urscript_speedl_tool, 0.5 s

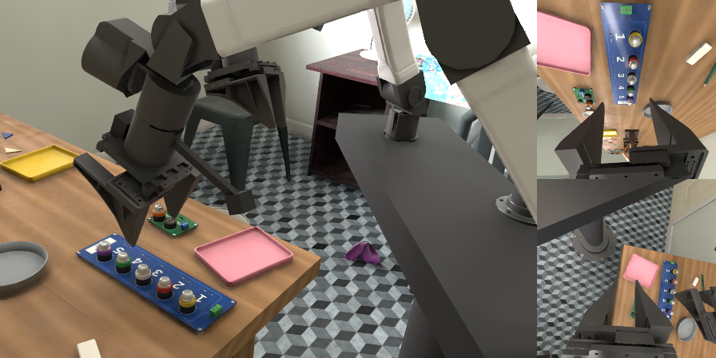R 31 248 695, 25 89 -38, -52 -21 -82, 30. L -118 336 524, -35 91 21, -49 2 -87, 75. Camera 1212, 3 45 89, 100 -8 0

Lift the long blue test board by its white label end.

speedl(in_tool([-0.066, 0.028, 0.006, -0.32, 0.28, 0.54]), a=5) # right
rq_move(154) # right
speedl(in_tool([-0.117, -0.013, 0.134, 0.05, -0.15, 0.21]), a=5) # left
rq_move(0) # left
